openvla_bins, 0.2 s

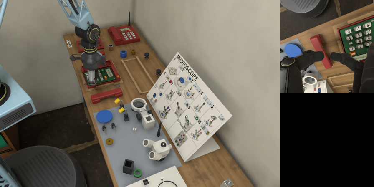R -232 -69 1191, -2 72 69, 1 -69 72, 14, tips 0 -20 158, 30 115 166, 0 17 160, -30 124 158. Base. Camera 933, 5 -69 -72

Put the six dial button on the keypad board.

139 140 96 113 157 157 23 128 128 128 128 129 128 128 128 128 128 128 127 128 128 128
